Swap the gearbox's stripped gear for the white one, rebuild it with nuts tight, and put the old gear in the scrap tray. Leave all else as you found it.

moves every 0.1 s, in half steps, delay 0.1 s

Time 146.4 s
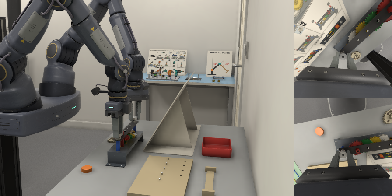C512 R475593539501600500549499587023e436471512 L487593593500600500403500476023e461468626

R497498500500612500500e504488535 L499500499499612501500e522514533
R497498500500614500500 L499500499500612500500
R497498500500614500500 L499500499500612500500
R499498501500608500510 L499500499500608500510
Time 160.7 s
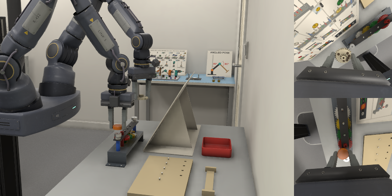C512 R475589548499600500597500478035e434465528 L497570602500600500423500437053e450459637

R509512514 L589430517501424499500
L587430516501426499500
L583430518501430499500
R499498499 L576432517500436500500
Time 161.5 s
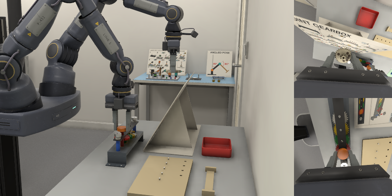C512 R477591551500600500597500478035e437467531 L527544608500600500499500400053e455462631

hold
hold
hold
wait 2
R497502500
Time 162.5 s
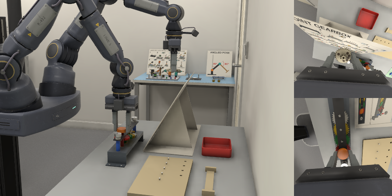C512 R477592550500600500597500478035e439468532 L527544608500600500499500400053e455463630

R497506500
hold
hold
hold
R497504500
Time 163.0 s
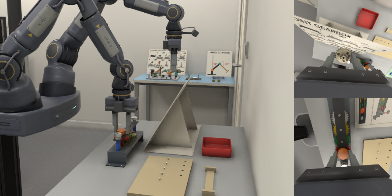C512 R477593550500600500597500478035e439469532 L527544608500600500499500400053e455463630

R497510500
R497512500
R497516500
hold
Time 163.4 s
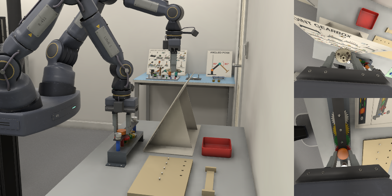C512 R477594551500600500597500477035e439469532 L527543608500600500499500400053e455463630

hold
R496508499
R496500499
R497494500
R497490500
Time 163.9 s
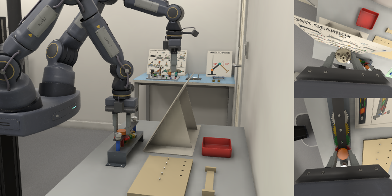C512 R477594551500600500597500478035e439469532 L527544608500600500499500400053e455463630

R497490500
hold
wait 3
R497500500
R497504500500500500515
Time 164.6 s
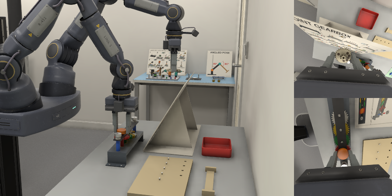C512 R477593551500600500597500478035e439469532 L527543608500600500499500400053e455463630

hold
hold
hold
R499498499
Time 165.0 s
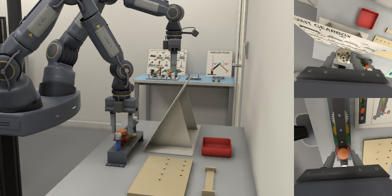C512 R477594551500600500597500478050e439469532 L527544608500600500499500400053e455463630

R499488499
R496476499e488490484
R479466497e473478482
R458462493
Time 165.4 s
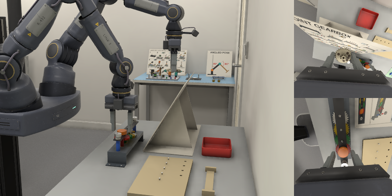C512 R477591550500600500597500478050e438468531 L527544608500600500499500400053e455463630

R438458488
R425458485
R421460484
R423462485
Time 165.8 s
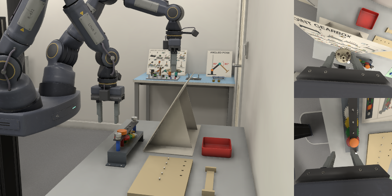C512 R463582548500600500597500477050e426459528 L527544608500600500499500400053e455463630

R434466487
R447472490
R470484495
hold
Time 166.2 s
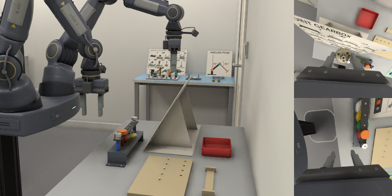C512 R451575545501600500597499478050e413453524 L527544608500600500499500400053e455463630

hold
R500498500
B501500499
B508500495
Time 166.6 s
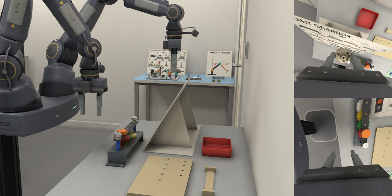C512 R451575545500600500597500478050e411452524 L527544608500600500499500400053e455463630

B521501487
B535501478
B547501470
B554501465
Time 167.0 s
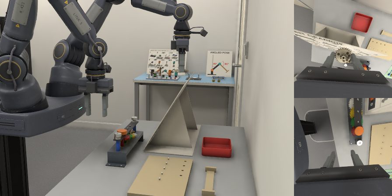C512 R458575540500600500596500473050e417452521 L538543599500600500495500400053e465463626

B557501463
B554501466
R493498502 B548501469
B536501476
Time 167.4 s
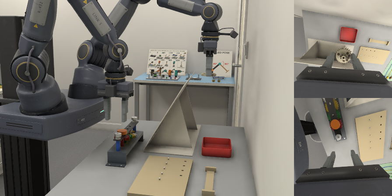C512 R476575525500600500593500463050e432452511 L562544576500600500484500401053e491463611

B522500485
hold
hold
hold
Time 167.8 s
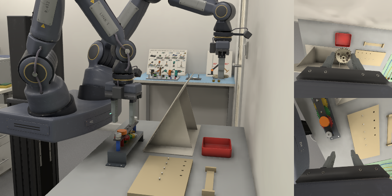C512 R481575520500600500591500459050e438452507 L568544567500600500480500402053e501462603

hold
hold
hold
hold
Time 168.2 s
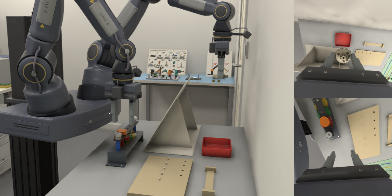C512 R481575520500600500591500460050e438452507 L568544567500600500480500402053e502463603

L497518500
L499540501
L499566501
L499580501
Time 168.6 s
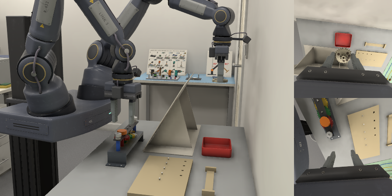C512 R481575520500600500591500460050e438452507 L568552567500600500481500402053e504465602

L497596500
L499600501
L497606503
L497606503
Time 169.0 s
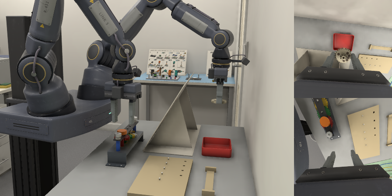C512 R481575520500600500591500460050e438452507 L568571568499600500481500402053e508470599

L499604501
L499602501
L499590501
L497580500
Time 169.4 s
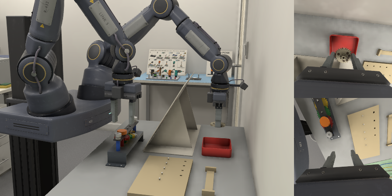C512 R481575520500600500591500460050e438452507 L568593568499600500480500402053e516480595

L497552500
L499528501
L499510501
hold
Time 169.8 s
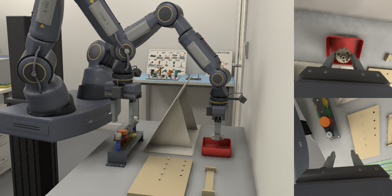C512 R481575520500600500591500460050e438452507 L568604568500600500480500402053e520487593

hold
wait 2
L499514499
L499530499
L499540499
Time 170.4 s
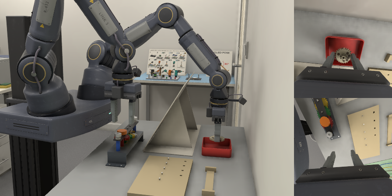C512 R481575520500600500591500460050e438452507 L568606568500600500480500402053e521488592

L500538500499500499500
L499532501
L499526501
L497516500
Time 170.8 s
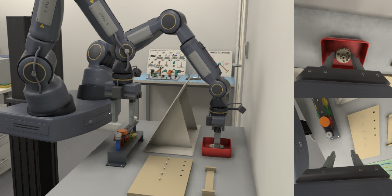C512 R481575520500600500591500460050e438452507 L568614568500600500480500402053e523494591

L497508500500500500510
L499502501500500500509
hold
hold
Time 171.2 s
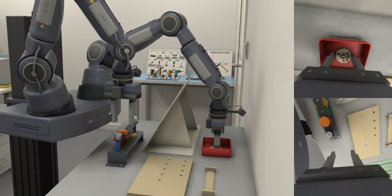C512 R481575520500600500591500460050e438452507 L568616568500600500480500402062e524496591

hold
hold
L497472500
L497442500
L500420500
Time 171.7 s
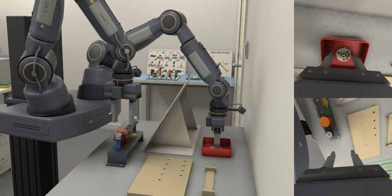C512 R481575520500600500591500460050e438452507 L568612568500600500480500402062e524494591

L500412500
L499406501
L497402500
L497400500
